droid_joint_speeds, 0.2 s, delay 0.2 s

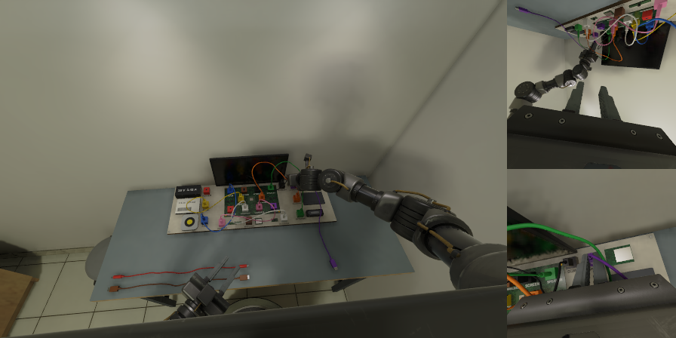R joints 39 29 -64 75 -22 -47 84, 637 -238 79, 59 0 -81, 0 -100 0, 8. L joints -34 23 -40 126 7 -6 163, 270 44 227, 76 -63 -18, 65 74 19, 29. Torso joints 918. Base. Head -5 52. Camera 125 -7 827, 61 -5 -79, -9 -100 0

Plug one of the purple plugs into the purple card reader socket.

[-0.01, -0.03, -0.03, -0.08, 0.07, 0.06, -0.04, 1.00, 0.00, 0.00, 0.00, 0.00, 0.00, 0.00, 0.00, 0.74, 0.000, 0.000, 0.000, 0.00, 0.00, 0.00]
